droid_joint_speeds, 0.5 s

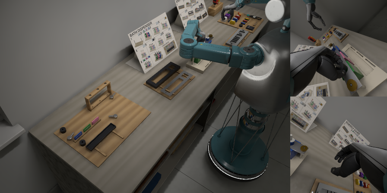R joints 114 37 -105 89 -103 58 -133, 617 -168 243, -1 0 -100, 98 20 -1, 28, tips 15 25 124, 24 68 126, 7 68 125. L joints 95 46 -91 95 102 -52 -25, 527 143 165, 0 0 -100, -36 93 0, 24, tips 16 -28 124, 24 -67 125, 5 -67 125. Torso joints 292. Base. Camera -560 1183 1139, 61 -34 -72, -48 -87 1

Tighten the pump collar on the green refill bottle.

[0.00, 0.00, 0.00, 0.01, 0.00, 0.00, 0.01, 0.71, 0.000, 0.000, 0.000, 0.000, 0.000, 0.000, 0.000, 0.000, 0.000, -0.12, -0.49, 0.26, -0.91, 0.50, -1.03, -1.72, 0.90, -0.003, 0.001, 0.001, 0.000, 0.000, 0.000, 0.000, 0.000, 0.000, 0.000, 0.000, 0.000, 0.000]
